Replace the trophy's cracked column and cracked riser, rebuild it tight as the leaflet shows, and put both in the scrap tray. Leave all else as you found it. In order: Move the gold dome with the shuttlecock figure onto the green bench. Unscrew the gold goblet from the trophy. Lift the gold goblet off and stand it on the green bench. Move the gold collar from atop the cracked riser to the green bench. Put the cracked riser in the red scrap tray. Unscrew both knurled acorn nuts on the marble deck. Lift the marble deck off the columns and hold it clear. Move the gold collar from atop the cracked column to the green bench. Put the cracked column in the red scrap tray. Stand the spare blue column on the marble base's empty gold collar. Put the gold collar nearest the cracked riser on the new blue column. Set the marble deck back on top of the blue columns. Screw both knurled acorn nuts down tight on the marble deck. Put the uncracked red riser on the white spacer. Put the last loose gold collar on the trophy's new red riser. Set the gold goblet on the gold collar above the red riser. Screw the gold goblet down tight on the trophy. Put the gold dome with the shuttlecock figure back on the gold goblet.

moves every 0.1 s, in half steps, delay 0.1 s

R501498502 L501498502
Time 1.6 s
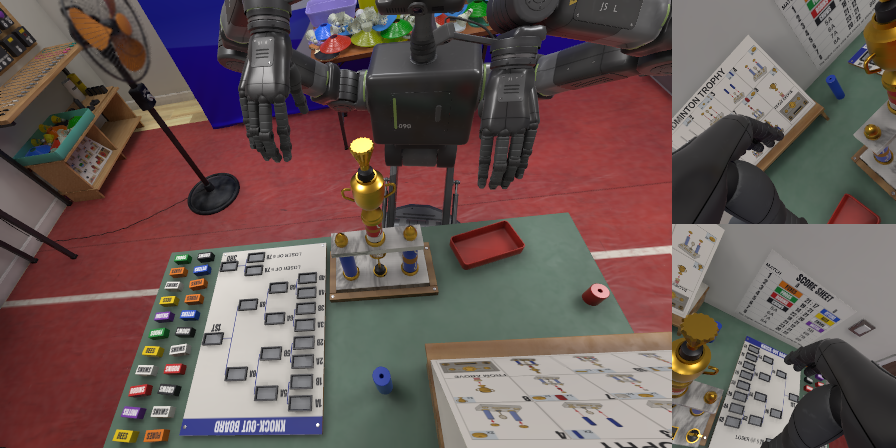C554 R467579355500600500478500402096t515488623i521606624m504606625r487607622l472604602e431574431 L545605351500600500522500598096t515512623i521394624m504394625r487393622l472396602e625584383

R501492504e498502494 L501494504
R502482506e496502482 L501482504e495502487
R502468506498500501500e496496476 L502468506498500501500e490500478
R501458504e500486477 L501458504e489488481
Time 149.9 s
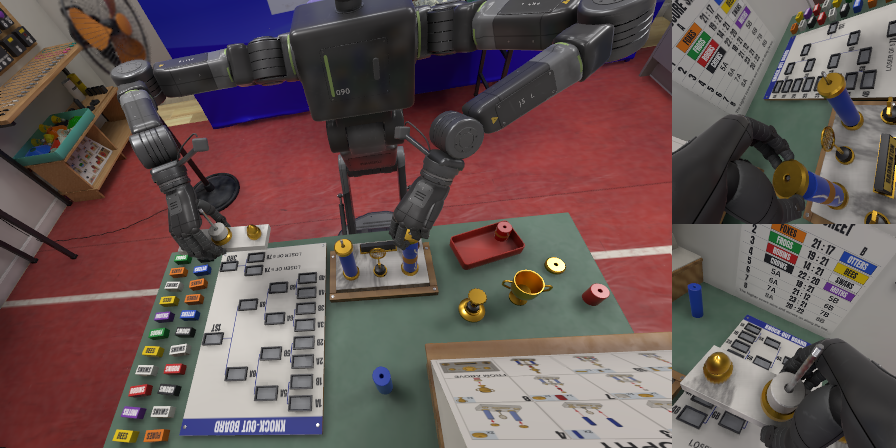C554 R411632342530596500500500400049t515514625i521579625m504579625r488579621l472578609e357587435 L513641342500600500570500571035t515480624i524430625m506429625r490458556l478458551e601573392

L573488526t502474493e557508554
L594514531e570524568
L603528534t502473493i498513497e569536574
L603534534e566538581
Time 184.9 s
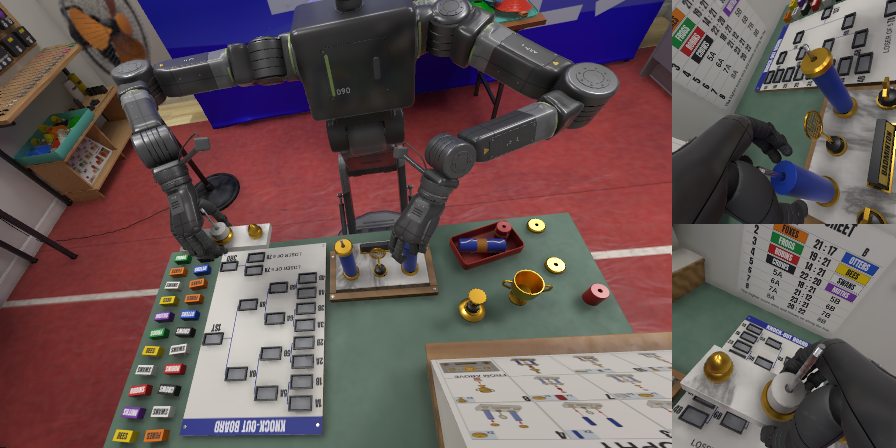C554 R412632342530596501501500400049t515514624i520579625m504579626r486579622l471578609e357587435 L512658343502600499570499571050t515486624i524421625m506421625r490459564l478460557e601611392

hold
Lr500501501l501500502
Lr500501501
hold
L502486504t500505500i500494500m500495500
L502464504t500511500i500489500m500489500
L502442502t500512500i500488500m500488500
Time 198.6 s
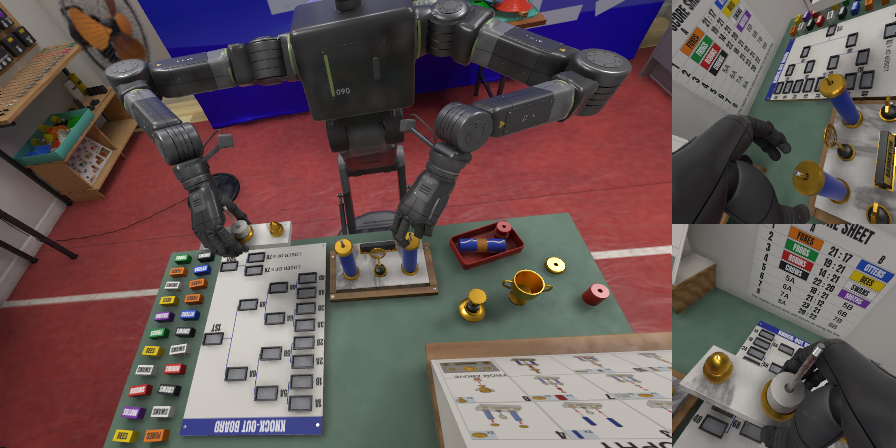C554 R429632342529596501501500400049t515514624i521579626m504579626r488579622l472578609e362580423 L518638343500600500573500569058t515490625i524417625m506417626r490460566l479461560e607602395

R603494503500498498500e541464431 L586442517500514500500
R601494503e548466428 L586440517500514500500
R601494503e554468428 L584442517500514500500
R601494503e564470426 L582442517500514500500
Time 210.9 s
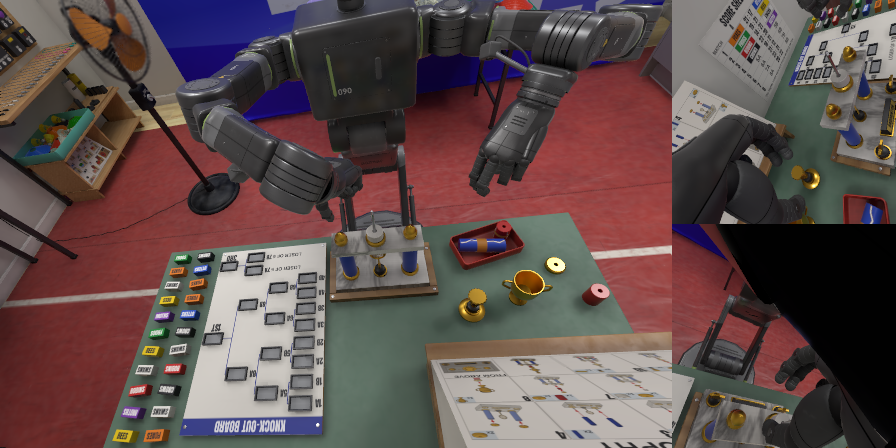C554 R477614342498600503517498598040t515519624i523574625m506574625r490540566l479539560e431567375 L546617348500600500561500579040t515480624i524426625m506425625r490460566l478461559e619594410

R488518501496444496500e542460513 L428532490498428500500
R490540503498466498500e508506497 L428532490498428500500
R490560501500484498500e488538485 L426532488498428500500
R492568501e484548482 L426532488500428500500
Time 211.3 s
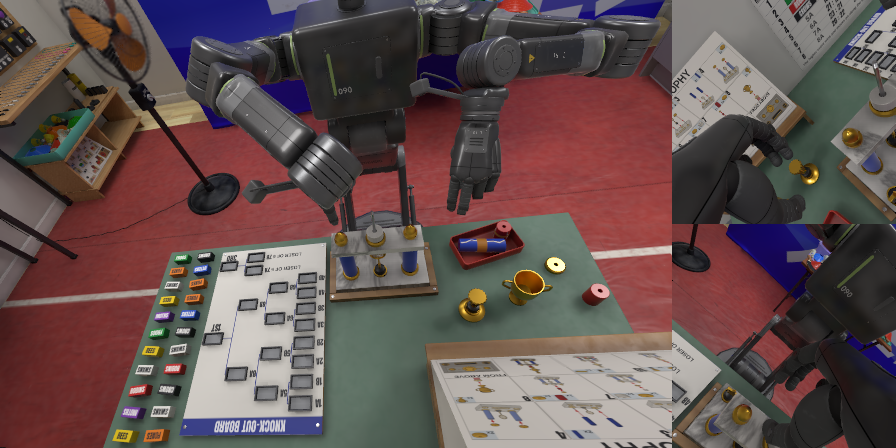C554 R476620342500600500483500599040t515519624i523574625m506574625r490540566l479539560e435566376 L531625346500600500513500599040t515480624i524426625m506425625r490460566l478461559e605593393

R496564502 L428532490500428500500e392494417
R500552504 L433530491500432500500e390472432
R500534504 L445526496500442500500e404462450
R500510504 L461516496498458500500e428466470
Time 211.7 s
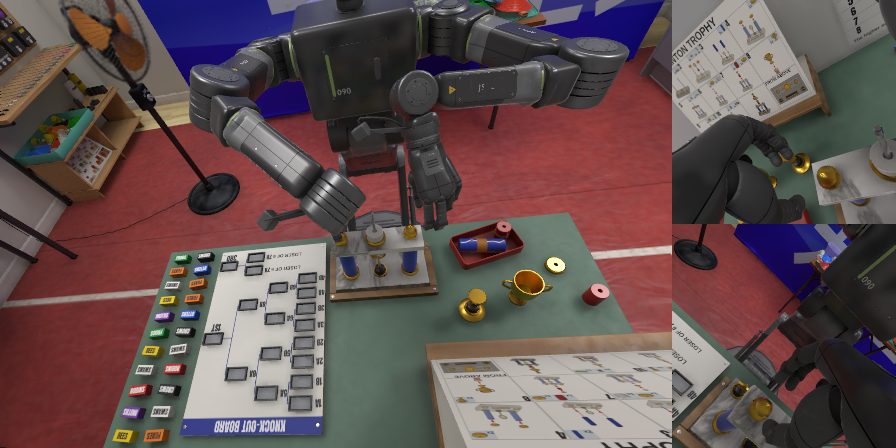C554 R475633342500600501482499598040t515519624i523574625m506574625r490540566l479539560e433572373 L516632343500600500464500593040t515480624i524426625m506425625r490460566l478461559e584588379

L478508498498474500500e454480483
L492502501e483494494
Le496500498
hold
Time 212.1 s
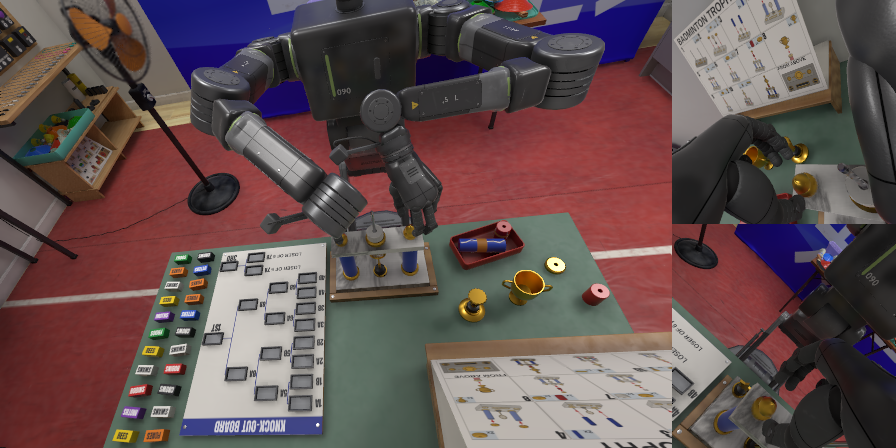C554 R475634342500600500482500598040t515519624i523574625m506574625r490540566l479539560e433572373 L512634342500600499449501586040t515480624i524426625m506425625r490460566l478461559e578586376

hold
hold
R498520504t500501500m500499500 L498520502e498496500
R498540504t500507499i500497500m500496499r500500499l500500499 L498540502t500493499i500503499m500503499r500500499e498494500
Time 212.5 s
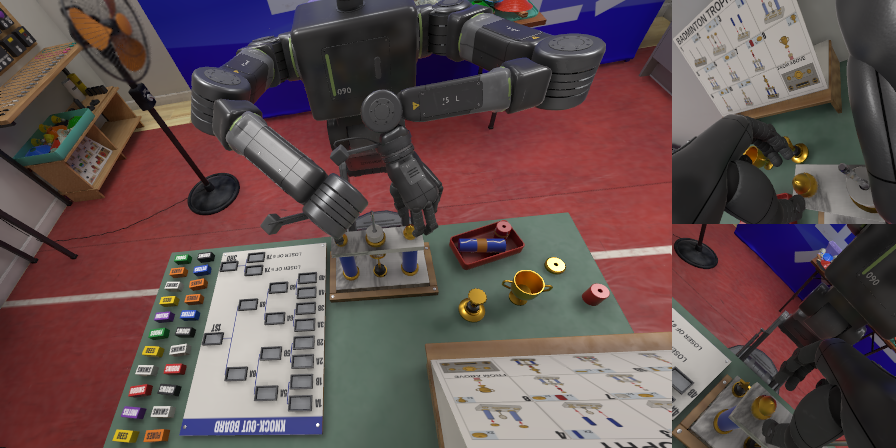C554 R475634342500600500482500598040t515519624i523574625m506574625r490540566l479539560e433573373 L513634342500600499449500586040t515480624i524426625m506425625r490460566l478461559e578585376

R500548504t500502500i500498500m500498500r499500500l500500499 L500546502t500499500i500502500m500502500r500501500e496506498
R500540502t500507499i500497500m500497499r500500499e499530492 L500540502t500493499i500503500m500503500r500500499e500516500
R500524502t500498500i501500500m500501500r500500501l500500501e497524494 L500524504t501484496i499508499m500507498r500500497l501499498
Lt500502501i500500501m500500501r500499500l501500500
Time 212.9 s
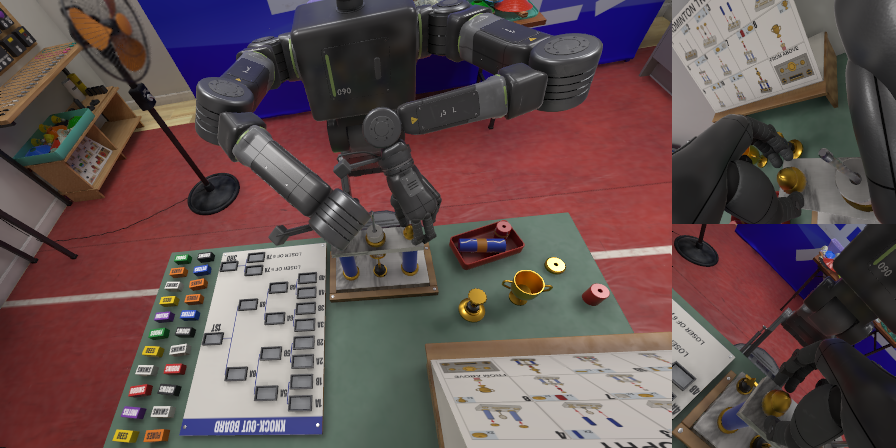C554 R475644342500600501482499598031t515525624i524571625m506571625r490540566l478539559e433578372 L513644342500600500449500586028t515473623i523430625m506430624r490460565l478461559e578587376

Ri500501500 L500498502500500500500t500506501i500497501m500498501r500500501
Lt500508502r500500502
R498498502 Lt500504500
Lt500501500
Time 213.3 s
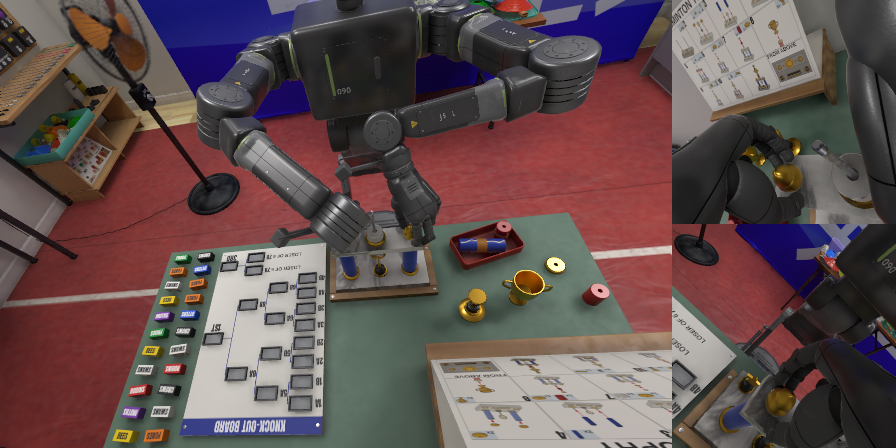C554 R475644342500600500482500598036t515522624i524572625m506572625r490540567l478539560e433578372 L513644342500600500449500586037t515479625i523428626m506428625r490460566l479461559e578587376

Rt500504500i500495500m500496500 Lt500493500i500506500m500505500
Lt500494500
Ri500495500m500496500 Lt500495500i500506500m500505500
Rt500503500i500495500m500496500 Lt500495500i500506500m500505500
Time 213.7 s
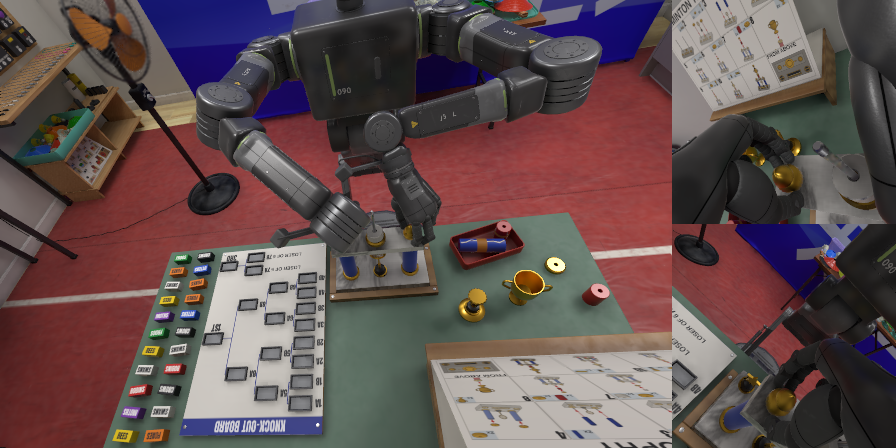C554 R475644342500600500482500598029t515525624i524568625m506569625r490540567l478539560e433578372 L513644342500600500449500586027t515475625i523433626m506432625r490460566l479461559e578587376

Ri500495500m500496500 Lt500500499i500506500m500505500
Rt500503500i500495500m500496500 Lt500501500i500502500m500505500
Rt500499500i500499500m500501500 Lt500495499i500504499m500501499
Rt500506499i499497499m500498499r500500499l501500499 Lt501486497i499506498m500503498r500500498l500500499
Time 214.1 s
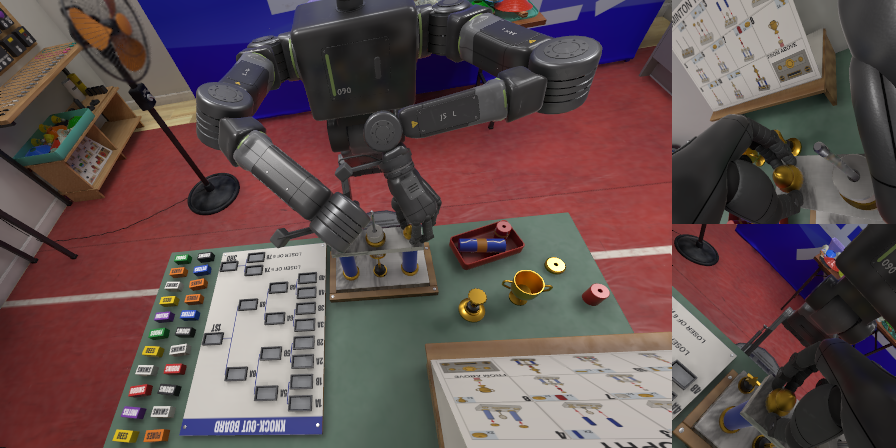C554 R475644342500600500482500598024t515526624i524565626m506566625r490540567l478539560e433578372 L513644342500600500449500586023t515474625i524436626m506436625r490460566l479461559e578587376

Rt501513497i499493498m500494498r500500497l501500497 Lt502480495i499510497m500506497r500500497l500500497
Rt501515496i499492497m499493497 Lt502479494i498511496m500508497r500500497
Rr500500497l501500497 Lr500500497l501500497
Rt501512497i499493498m500494498r500500497l501500497 Lr500500497
Rr500500497 Lr500500497l501499498
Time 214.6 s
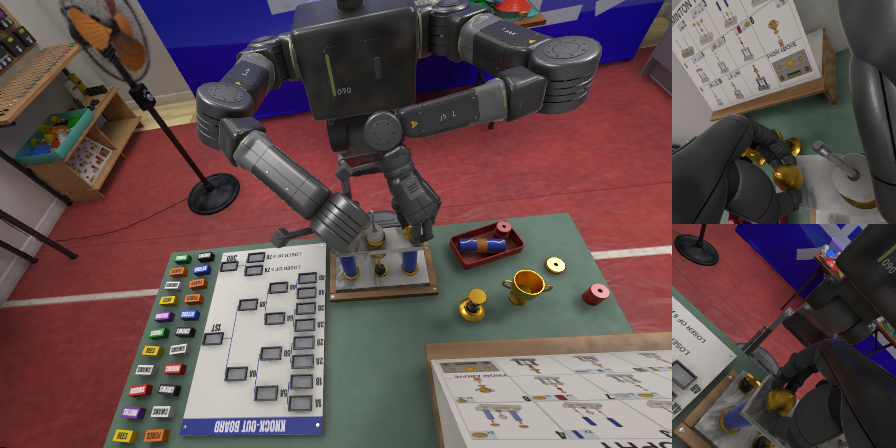C554 R475644342500600500482500598021t515528624i524563625m506565624r490540562l479539556e433578372 L513644342500600500449500586021t514473624i523436626m507437625r490460561l479461555e578587376

Rr500500497l500500498 Lr500500497l500499498
Rr500500497l500500498
R500498502500508500500 L498496502500508500500m499508497r500499497l500500498
R500498502500522500500i498493498r500501498l500501498 L498496502500522500500
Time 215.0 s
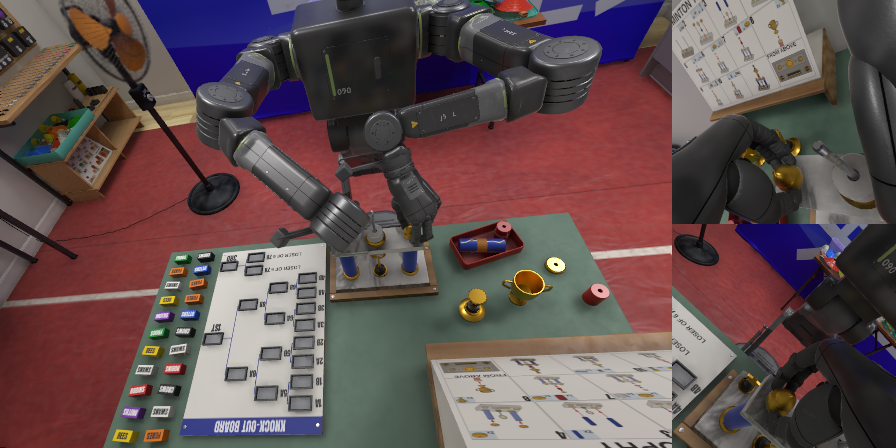C554 R475644342500600500483500598021t515528624i524563625m507565625r490540559l479539554e432579372 L513644342500600500450500587021t514472624i523436626m507437625r490460559l479460553e578587376

R500498502500542500500 L498498502500542500500
R500498502500562500500e452516503 L498498502500562500500t503481494r499499499l500499499
R500498502500578500500r500501499l500501499 L500498502500578500500
R498498502500592500500t502513497i499492498m499493498e415514515 L500498502500592500500e575502542
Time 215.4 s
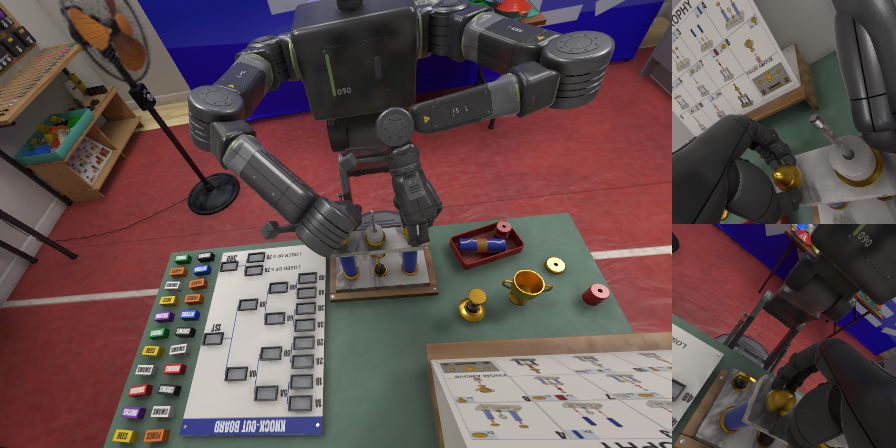C554 R475644342500600500518500598021t515528624i524564625m507565625r490541558l479540552e423581373 L513644342500600500483500599021t515472624i523436626m506437625r490459557l479459552e588588381

R498498502498598500500r499501499l500501499 L498498502500600500500r500498499l500499499
R498498502498600498500t501514496i498491498r499501499e401516529 L498498502500600502500
R498498500500594498500t502517495i498490497m500492497 L498498502500594502500e540494532
R498498500500586498500t501517495r500501499 L498496502498586502500
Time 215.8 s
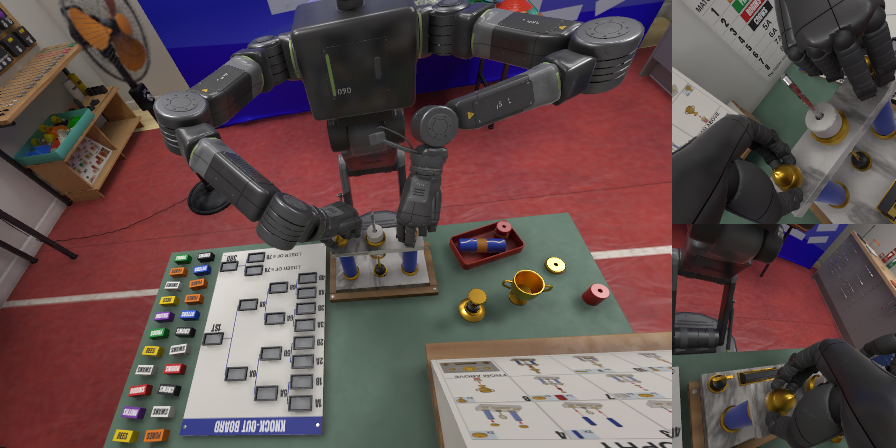C554 R475644343500600500583500556020t516528624i524563626m506564625r490542556l478542551e403582379 L513644342501600501559499581021t516472624i523436626m506437625r490457556l478458551e601587389

R498498500500580498500e443476534 L500496502498580502500
R498498500500576498500 L500498502500576500500t500481494i499512496m500507497
R498498500500576500500e468452534 L500496502500576500500
R498498500498576500500 L498496502500576500500e484556484
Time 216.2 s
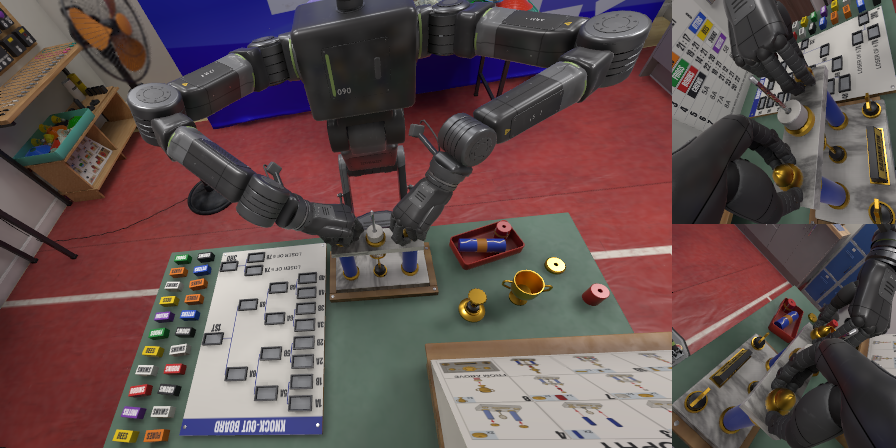C554 R475644343500600501600500508020t516528624i524563626m506564625r490543556l478542551e393575386 L513644342501600500591499542021t516472624i524436626m506437625r490457556l478458551e602590390

R498498500498578500500e505420528 L500498502500578500500
R500498502500580500500 L500496502500580500500e461542472
R500498500500568500500 L500496502498572500500
R498498500500550500500e579402519 L500498502500552500500
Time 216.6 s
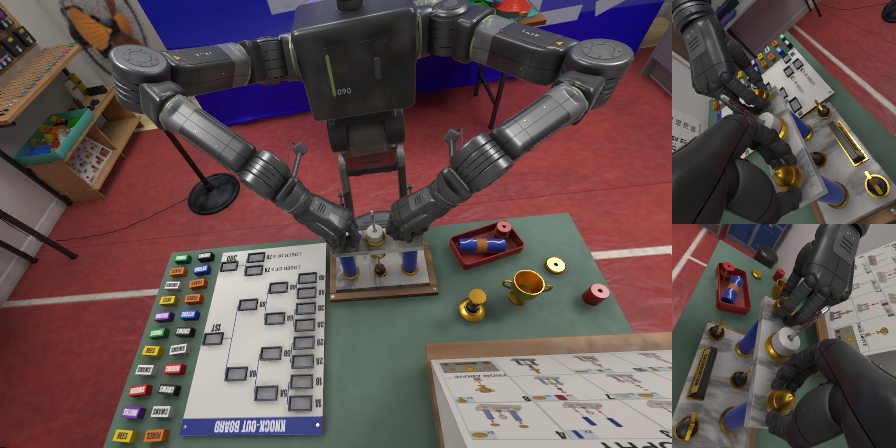C554 R475644343501600500586500449020t516528624i524563625m506564625r490543556l478542551e400554391 L513644342500600500598500481021t515472624i524436625m506437625r490457556l478458551e594600385

R498496502500538502500e552448514 L500496502500536500500e472500481
R498498502500532502500e525478507 L500496502500530500500
R496498500500530500500t501514496i498491497m500493498e512488503 L500496502500530498500
R498498502500530500500t501511497i498493498m500495498e500500500 L500496502498530498500
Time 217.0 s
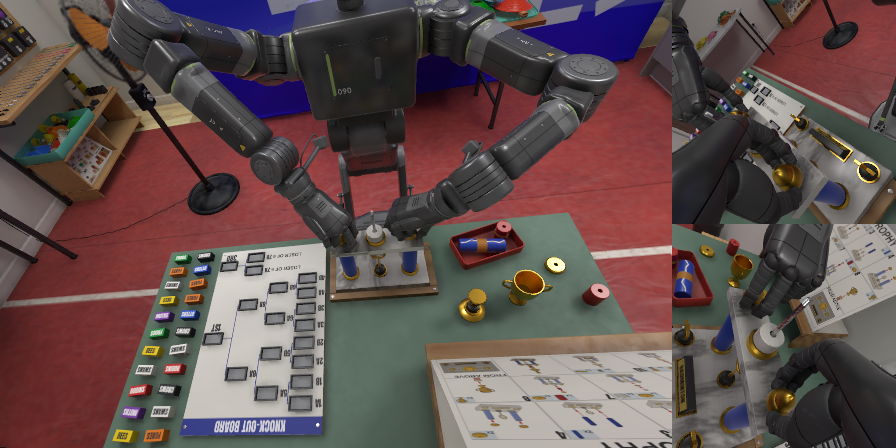C554 R475644343500600501573500431020t515528624i524563625m506564625r490543556l478542551e408546393 L513644342499600500592501460021t515472624i524436625m506437625r490457556l478458551e589600381

R498498502500532500500t501513497i498491498m500494498e485516494 L500496502498530498500
R498500502500546502500t501515496i498490497m500493497e468542483 L500498502500546498500
R498500502500570502500t501516495m500492497e467566472 L500498500500570498500e434490471
R498498500500588500500i498489496e494562464 L500498500500586500500
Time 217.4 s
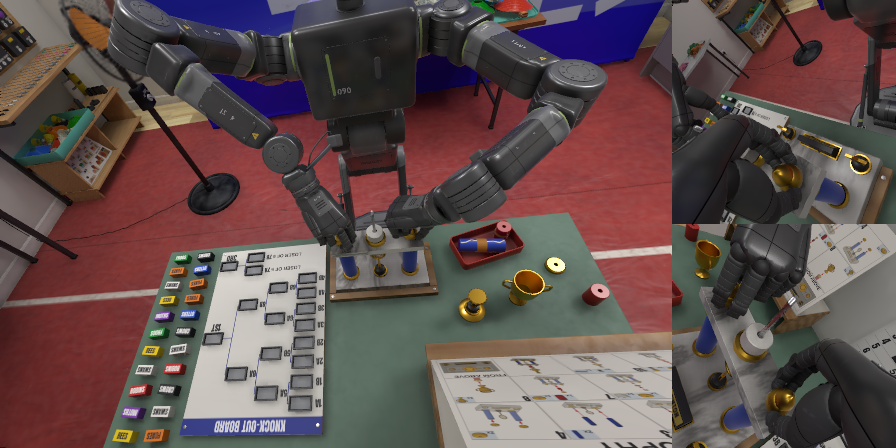C554 R475644343500600501549501413020t515528624i524564626m506565625r490543556l478542551e402554390 L513645342500600500576500435020t515471624i524436625m506436625r490457556l478458551e580599377

R496498500500598500500t501517495 L500498502500596500500
R498498500500602500500 L500498502500602498500e409468474
R498498502500604502500e591492468 L500498502498602498500e413440481
R498498504498586502500 L500496502498586498500
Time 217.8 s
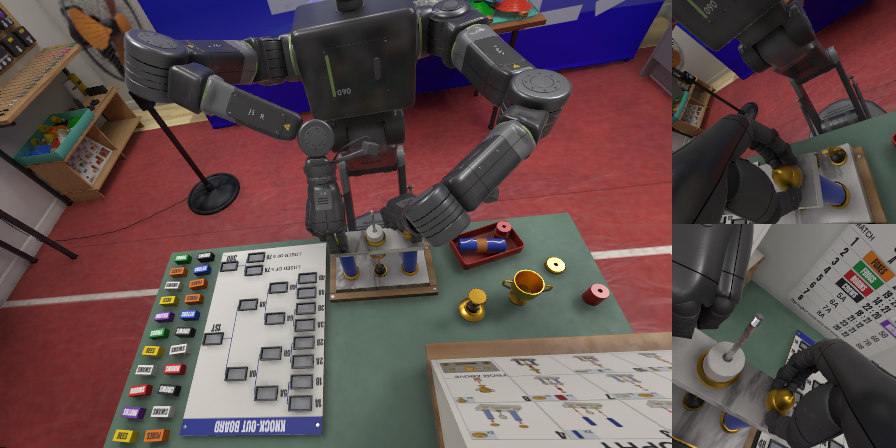C554 R475644342501600500480501402020t516528624i524563625m507564625r490543556l478542551e415557383 L513645342499600500514500401020t515471624i525436625m506436625r490457556l478458551e563593372

R498498502498548502500e545500485 L500496500500548498500e461478496
hold
hold
hold
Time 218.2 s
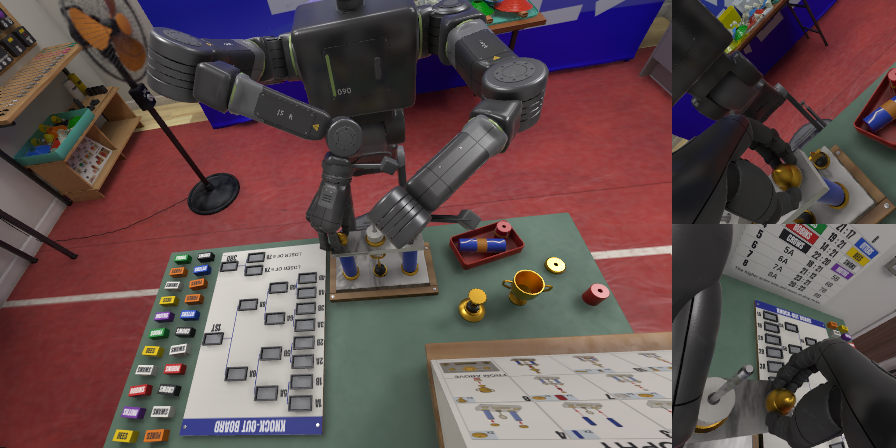C554 R475644342500600500451500413020t515528624i524563625m507564625r490543556l478542551e420557381 L513644342500600500484500401020t515471624i525436625m506436625r490457556l478458551e558590371

R498498502500500500500
Lt502483495i497513496m500509496
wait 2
R498498502500496500500t501512497i499493498m500495498 L500498502498496500500t501488497i499509498m500506498
R498498502500490500500t500504499i500498499m500498499 L500498502498492500500t500496499i500503499m500502499
R498498502500482500500t500499500i500501500m500501500 L500498502500482500500t500501500i500499500m500499500
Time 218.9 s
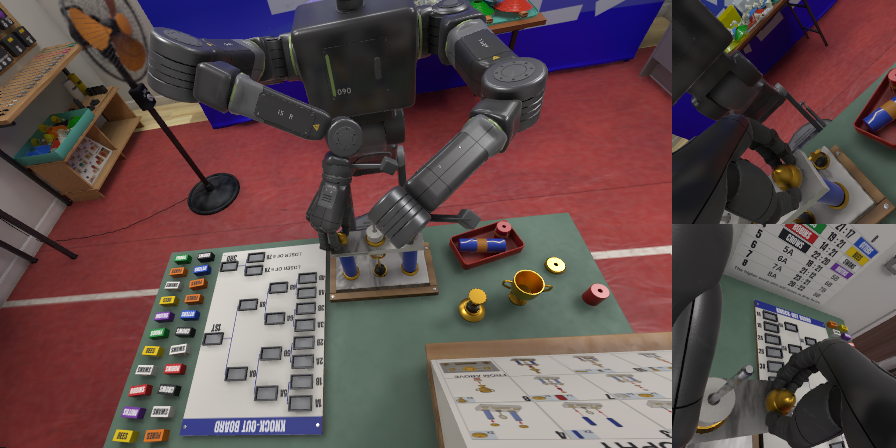C554 R475644342500600500452500412021t516528624i524563625m507564625r490543556l478542551e420557381 L513644342500600500485500401021t515472624i524436626m506436625r490457556l478458551e559590371

R498498502500472500500t499499500i500501500m500502500 L500498502500472500500t500501500i500498500m500499500
R500498502500456500500t499498500i499502500m500502500 L498498502500456500500t501501500i500498500m500498500
R500498504500440500500t499498500i500502500m500503500e447504516 L498498502500440500500t501502500i500498500m500498500e543502507
R500498504500420500500t499497500i500503500m500503500 L500498502500420500500t501503500i500497500m500497500
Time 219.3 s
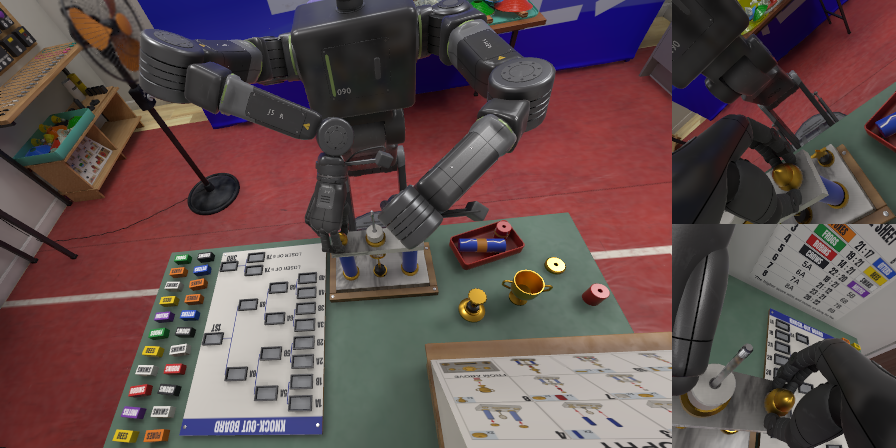C554 R475644342500600500476500403026t516525624i524566625m507566625r490543556l478542551e412558384 L512644342500600500511500401026t514474624i524433626m506433625r490457556l478458551e564591372

R500496504500406500500t500498500e421514529 L502496504498406500500i500497500r500501501l500500501
R500498502500406500500t500499500i500503500r500498503l500499501e429510530 L500498504498406502500t500501500r500501502
R500498502500412498500t500501500m500501500r500498506l501498505e455496529 L500496504500412502500r500502506l501502505
R500496502500420498500r500498506l500499504e480494518 L502498502500420502500r500501505l500501503e570492530
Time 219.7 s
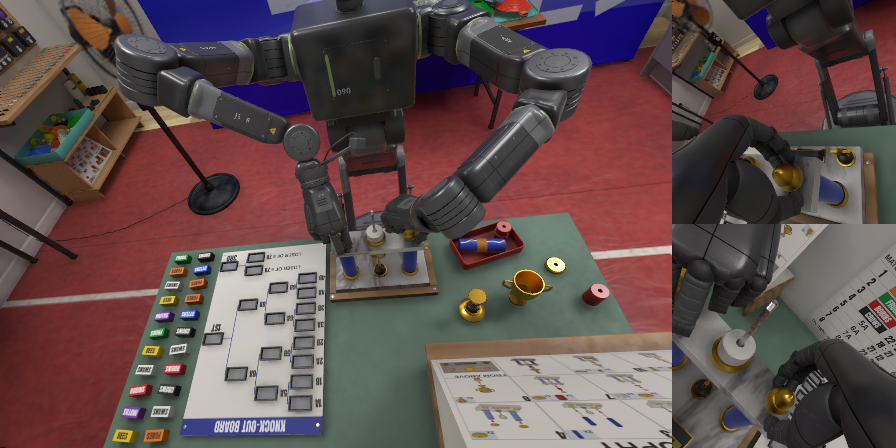C554 R475645343499600501540501408031t515523624i524569625m507569625r490541558l478541552e398559390 L512644342501600500569499427031t515476624i524430626m506431625r490458557l478458552e581591377

R500496502500432498500r500500503l500499503 L502498502500432502500r500501503l501502505
R500494498498442498500r500500502l500500502e470532501 L500498502498442502500r500500502l501501504
R500498500498446498500r500500502e455572495 L500500502498446502500r500500502l501501504
R498498500500442498500r500500502l501500502e455600489 L498496502500442502500r500500502l500500502
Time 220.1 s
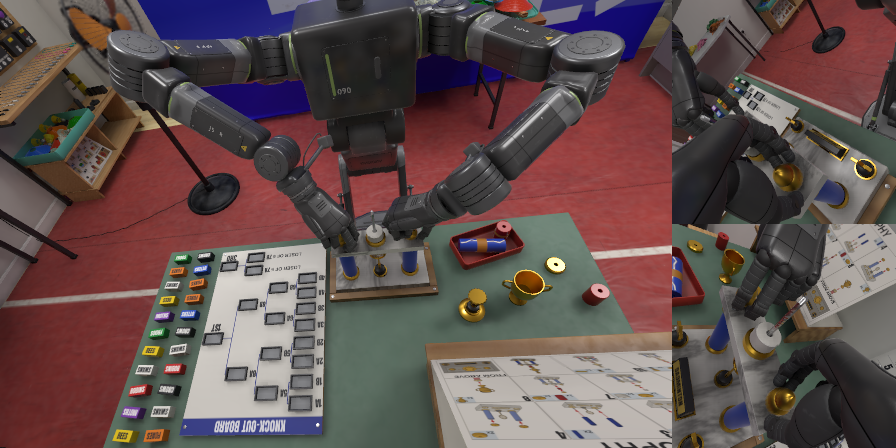C554 R475644342500600500578500437030t515524624i524570625m507570625r490540563l478540556e392565391 L513645342500600500595500468031t515476624i524430626m506431625r490459562l479461558e592589383

R498500502500436500500r500500502e464610486 L498496504500436500500r500500502
R498498502500434500500r500500502l500500502e484608482 L498496502500434500500r500500502l500500501
R500498502500434500500e502592480 L500498502500436500500e521454524
R500498502500434500500r500500501 L500498504500436502500r500501501e508438521
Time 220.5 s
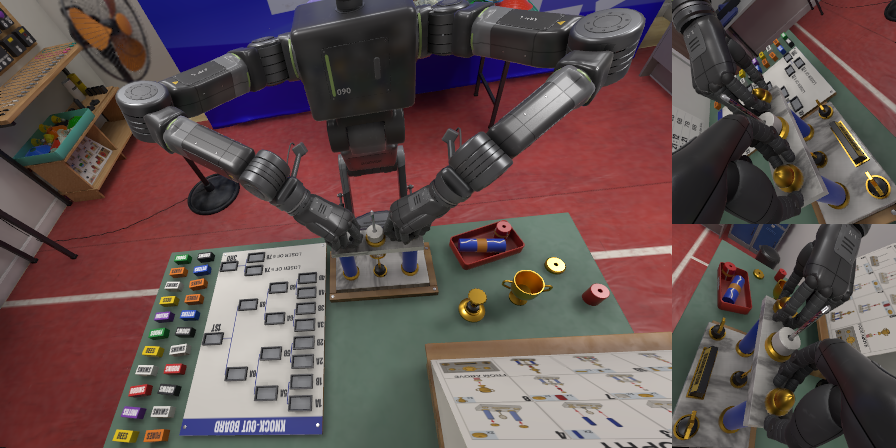C554 R475644342500600501598500479030t515524624i524570625m507570625r490540565l478540558e388587387 L512644342500600500599500515031t515476624i524430626m506431625r490459565l479461559e599582389

R500498502498434500500 L500498504498436502500
R500498502498436500500l501499501 L500498504500436500500
R500498502500438500500 L500498504500438500500e483452506
R500500502500440500500 L498498504500442500500e492488499
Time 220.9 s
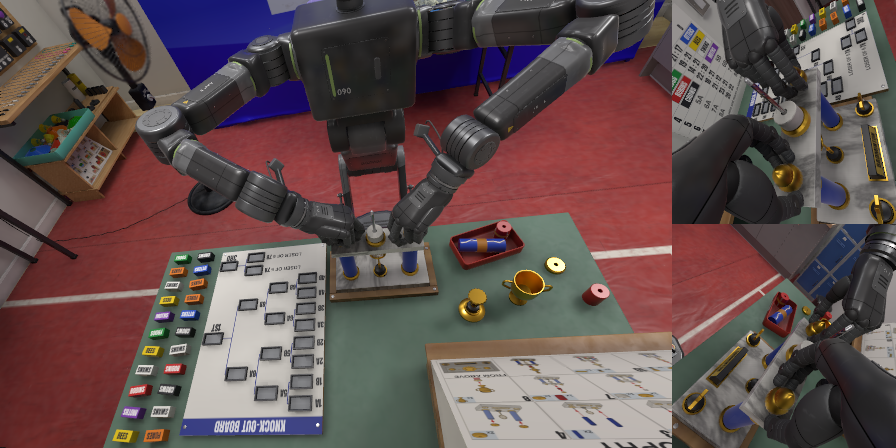C554 R475644343500600500597500526030t515524624i524570625m507570625r490540566l479539559e395593382 L513644343500600500582500557031t515476624i524430626m506431625r490460566l479461560e597568392

R502500502500440500500 L498498502500440500500e499522490
R502498502498430500500 L500496500500428500500e496542480
R500498502498414500500 L502498500500410500500
R500498502500402502500e593490468 L500498500500400500500
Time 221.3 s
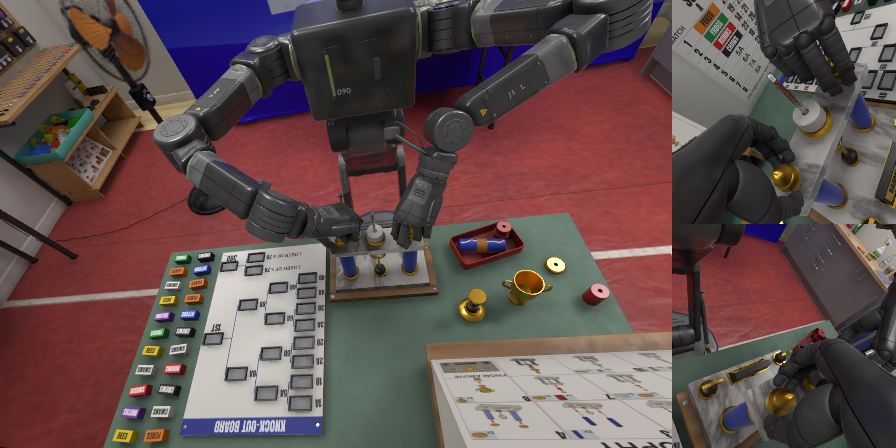C554 R475644342501600500572500569030t515524624i524570625m507570625r490540566l479539560e407595376 L513645343500600500545500589031t515476624i524430626m506431625r490460566l479461560e595574388

R500498502500396502500 L498496500500396500500
R500496502498396502500e592482480 L498498502500396498500
R500498502498398502500e581472489 L498498502500396498500
R498498502498426502500 L498498504500426498500
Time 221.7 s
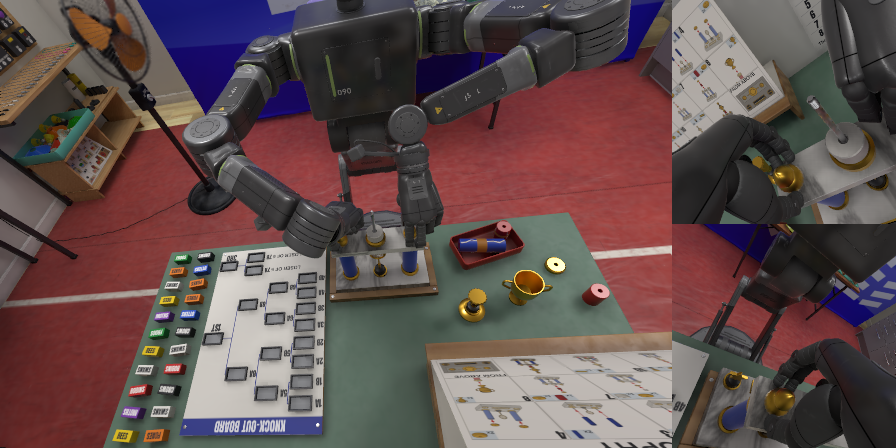C554 R475644343501600500505500600030t515524624i524570625m507570625r490540566l479539560e426591371 L513644342499600500471500596031t515476624i524430626m506431625r490460566l479461560e578572379

R498498502500468502500 L498498504500468498500
hold
hold
hold
